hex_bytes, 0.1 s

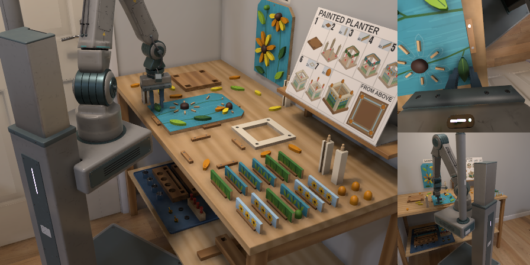R -165 705 1519, 0 100 0, -95 0 -31, 25. Base. Camera 739, 0 48 88, 100 1 0

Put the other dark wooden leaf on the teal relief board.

803803825800800800FF5800800800
